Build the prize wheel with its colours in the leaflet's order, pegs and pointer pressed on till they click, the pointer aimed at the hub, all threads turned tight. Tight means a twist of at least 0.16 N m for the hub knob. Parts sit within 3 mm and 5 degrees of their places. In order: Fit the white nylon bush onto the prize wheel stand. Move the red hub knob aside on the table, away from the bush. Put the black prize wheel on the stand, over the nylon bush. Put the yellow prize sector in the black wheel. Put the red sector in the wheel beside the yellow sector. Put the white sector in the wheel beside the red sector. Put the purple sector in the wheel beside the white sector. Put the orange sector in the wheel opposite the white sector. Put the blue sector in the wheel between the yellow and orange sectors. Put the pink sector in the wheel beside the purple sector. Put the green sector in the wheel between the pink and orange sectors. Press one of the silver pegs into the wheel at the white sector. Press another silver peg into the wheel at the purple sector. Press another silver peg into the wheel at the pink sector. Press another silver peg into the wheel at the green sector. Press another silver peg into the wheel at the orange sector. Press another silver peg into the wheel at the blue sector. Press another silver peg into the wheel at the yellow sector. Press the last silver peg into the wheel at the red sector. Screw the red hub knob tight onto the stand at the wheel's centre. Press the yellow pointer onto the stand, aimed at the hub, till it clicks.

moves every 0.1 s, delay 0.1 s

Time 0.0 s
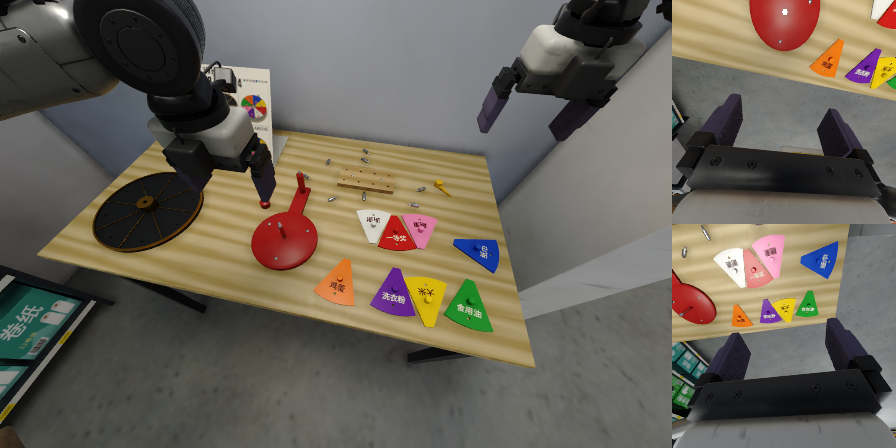C557 R566551329500600500598500482094e600521256 L459563309500600500598500482094e383530283 E511556

hold
L499504504500503500500
L497510510500509500460
L494520521500517500460
L491529531500526500460
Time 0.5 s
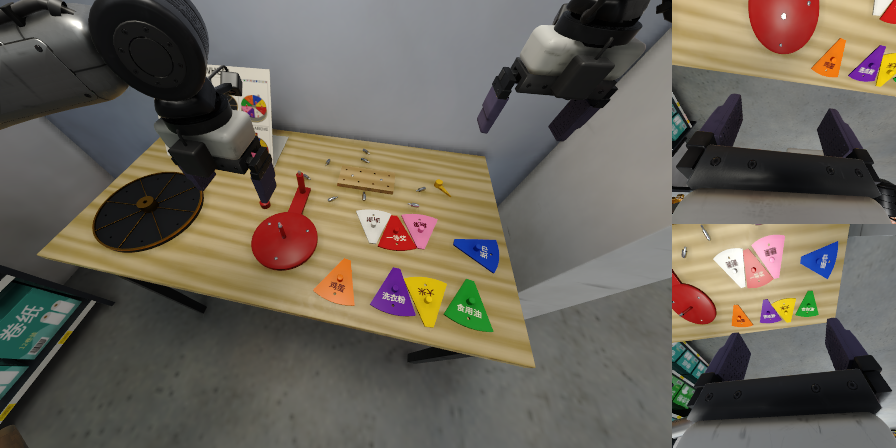C557 R566551329500600500598500482094e600521256 L458567314500600500595500469090e383534285 E511556

L489537539500533500462
L488541543500537500500e500526511
L487542544500538500500e503524511
L487542545501538500500e505524511
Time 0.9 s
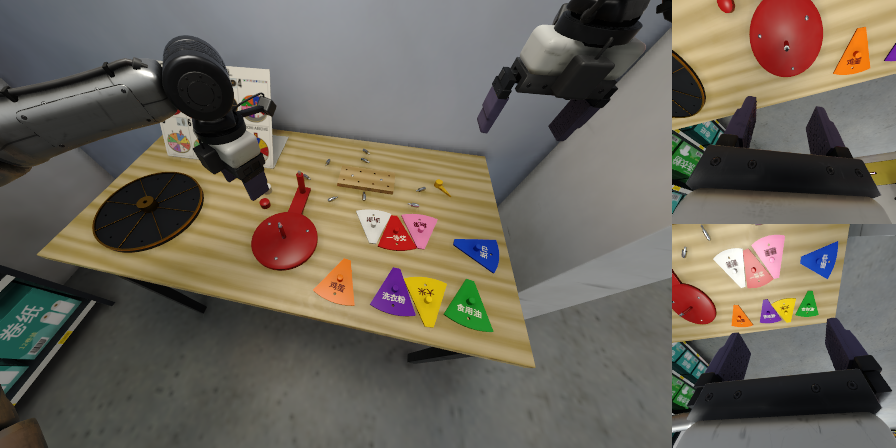C557 R566551329500600500598500482094e600521256 L453584331500600499568499426054e383545290 E511556

L487543545501538500500e507526512
L487543545501538500500e510523512
L487543545501538500500
L487543545501539500500
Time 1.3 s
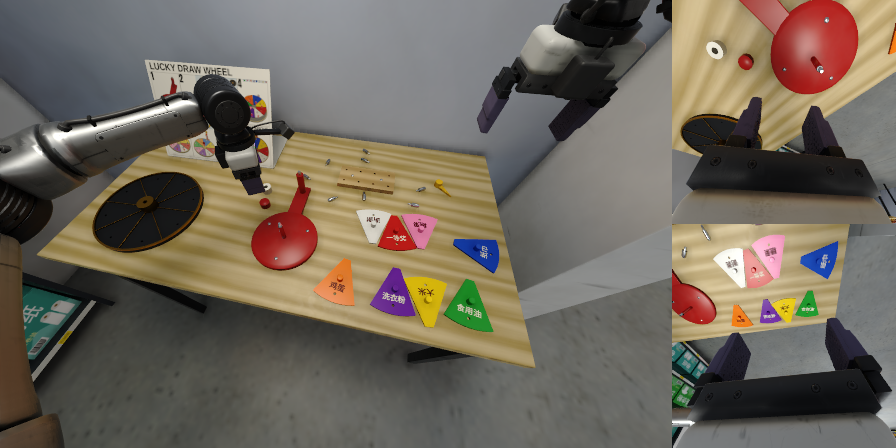C557 R566551329500600500598500482094e600521256 L447602350500600499518499402052e388555295 E511556

L487543545501539500500
L487542545501538500500
L488541544501537500500
L489539542501535500500e532523514
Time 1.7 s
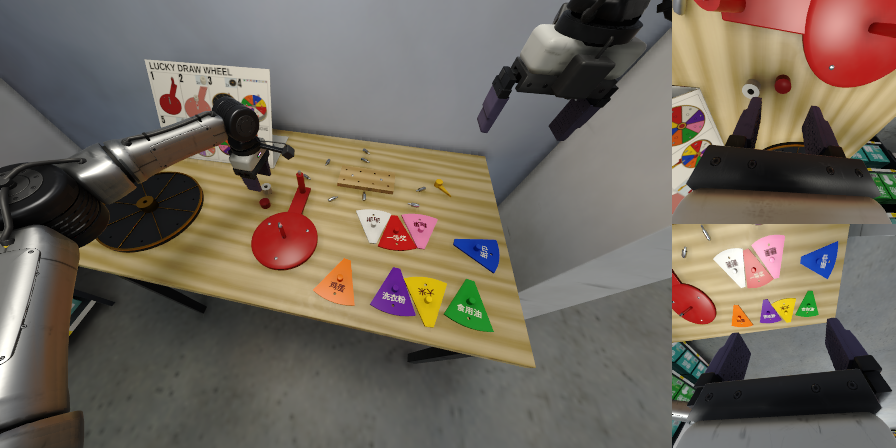C557 R566551329500600500598500482094e600521256 L442620369500600499463499407052e397566301 E511556

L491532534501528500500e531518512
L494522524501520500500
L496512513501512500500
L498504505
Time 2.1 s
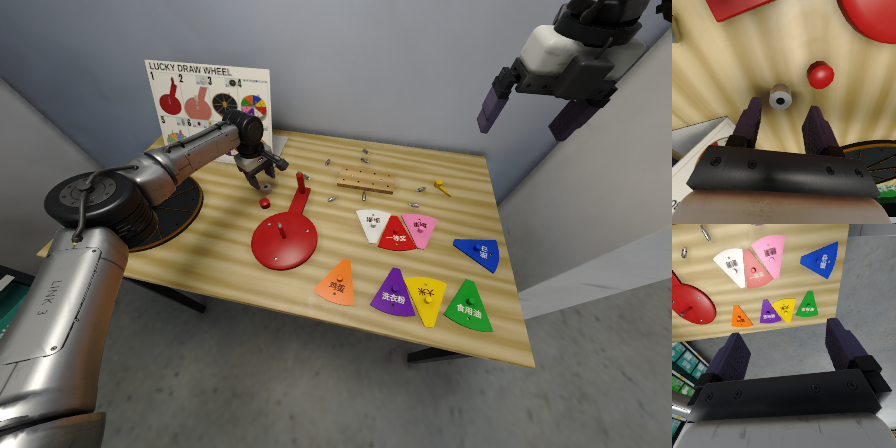C557 R566551329500600500598500482094e600521256 L439630379500600499436499423052e408573305 E511556

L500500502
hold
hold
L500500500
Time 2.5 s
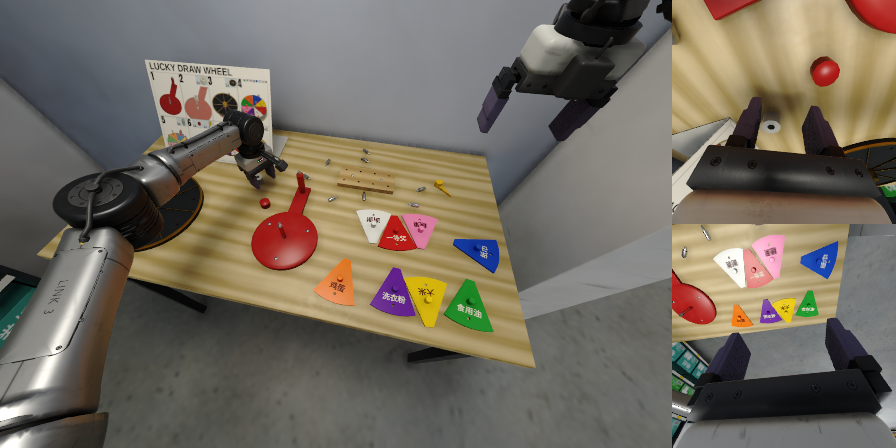C557 R566551329500600500598500482094e600521256 L439630380500600500435500424052e408573305 E511556

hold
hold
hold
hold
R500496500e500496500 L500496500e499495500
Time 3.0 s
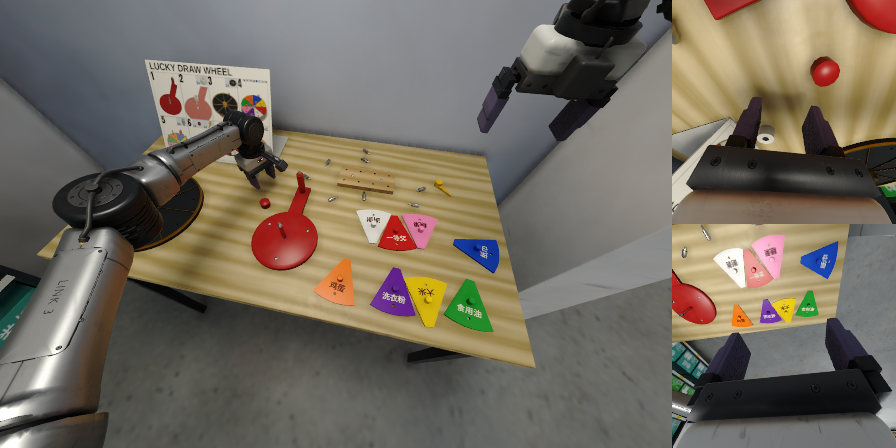C557 R566551329500600500598500482094e600521256 L439630380500600500435500424052e408573305 E511556

R500490500e500490500 L500490500e499490500
R500484500e500484500 L500484500e500483500
R500479500e500480500 L500480500e500480500
R500474500e499477500 L500474500e499477500
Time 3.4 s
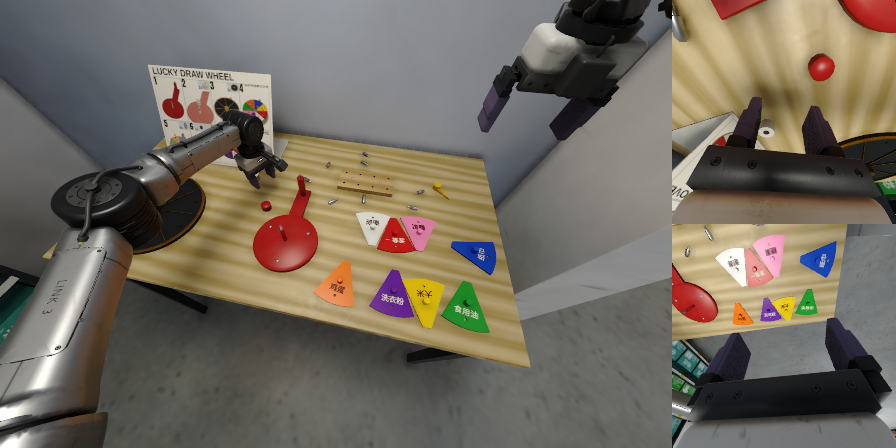C556 R569550328500600500598500481094e601520255 L442630381500600500435500424052e410572306 E511556

R500473500e498476500 L500473500e499476500
R500477500e499478500 L500476500e500477500
R500480500e500480500 L500479500e500479500
R500481500e500480500 L500481500e500480500
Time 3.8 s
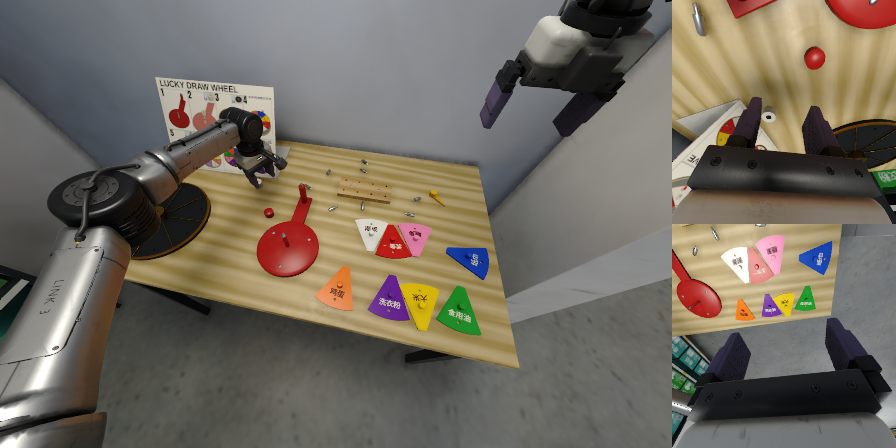C556 R567547327500600500598500481094e600517254 L440626379500600500435500424052e409569304 E511556

R500480500e500480500 L500480500e500480500
R500480500e500480500 L500481500e500481500
R500480501e500481500 L500480500e500480500
R500482500e501481500 L500482500e500481500
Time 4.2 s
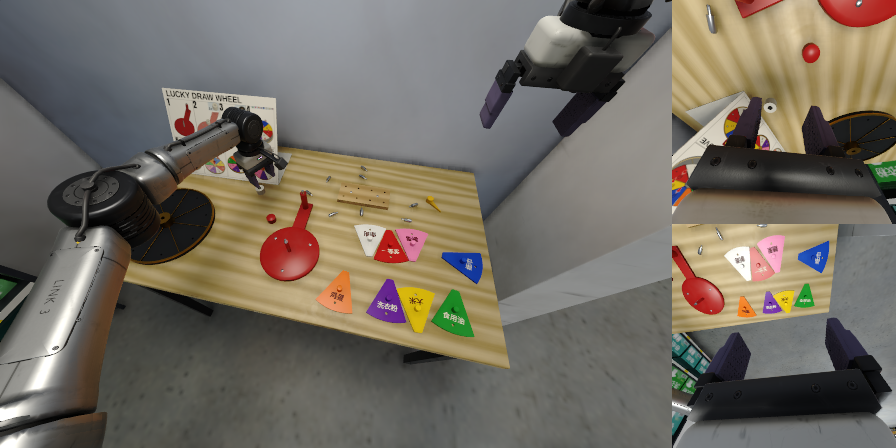C557 R568547326500600500598500481094e601518253 L441627378500600500435500424052e410570303 E511556

R500480500e500480500 L500479500e500480500
R501480500e500480500 L500480500e500480500
R500480500e500480500 L500480500e500480500
R500480500e500480500 L500480500e500480500
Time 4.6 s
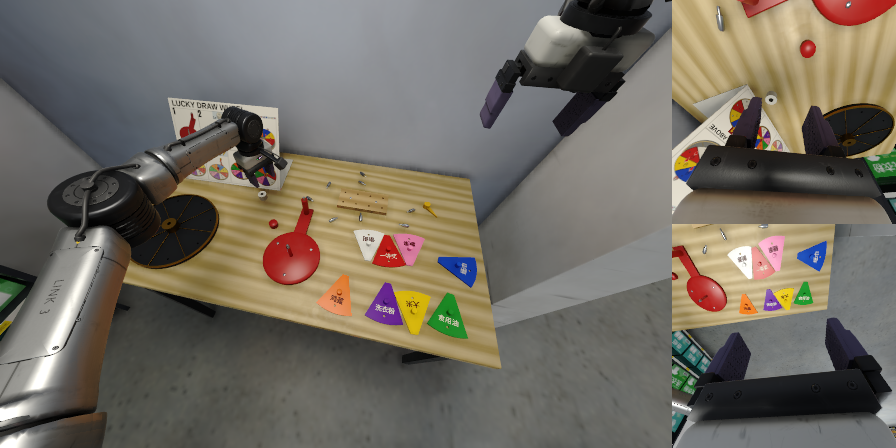C556 R570546327500600500598500482094e603516254 L442625378500600500435500424052e412568303 E511556

R500480500e500480500 L500480500e500480500
R500482500e501481500 L500482500e500481500
R500487500e503482500 L500487500e501483500
R500493500e502489500 L500494500
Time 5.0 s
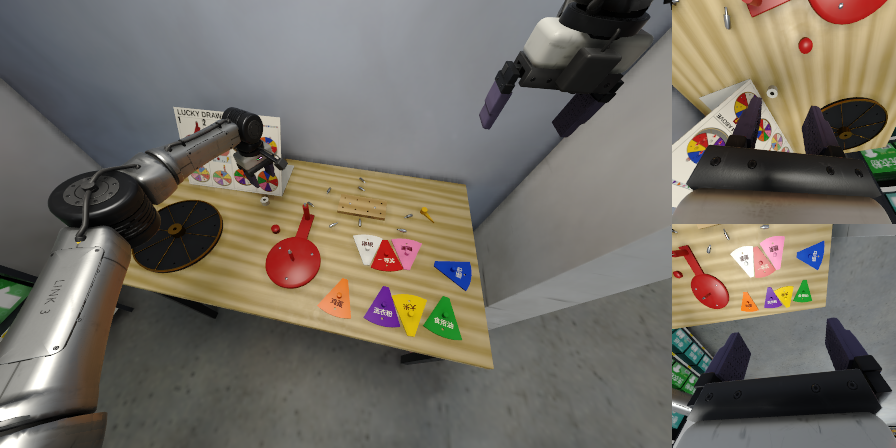C556 R570548327500600500598500481094e603518254 L443627380500600500435500424052e411570305 E511556

hold
hold
hold
hold
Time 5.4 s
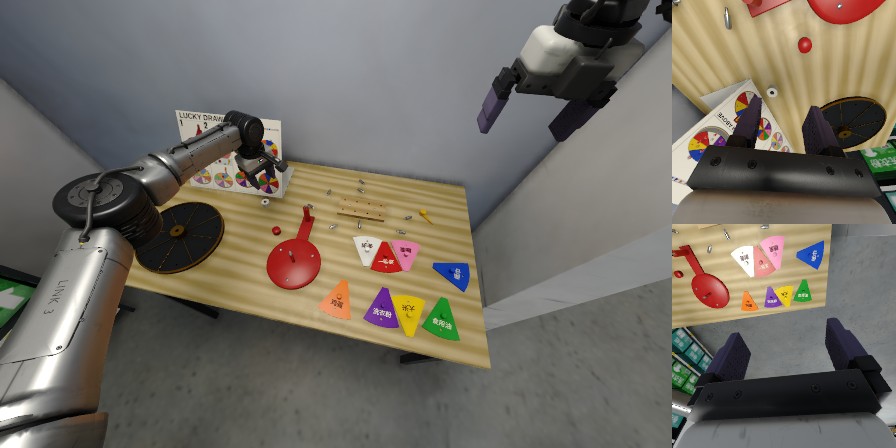C556 R570552327500600500598500482094e604522254 L443632378500600500435500424052e412574303 E511556

hold
R500500500 B502500494
B508500480
B515500462
